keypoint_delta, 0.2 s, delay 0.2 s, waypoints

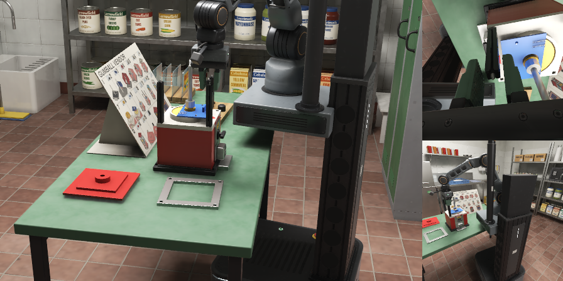R 4 447 1554, 0 100 0, -99 0 17, 27. Base. Camera 718, 1 37 93, 100 -2 0

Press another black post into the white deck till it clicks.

R499477567506500500492500502 B500500500
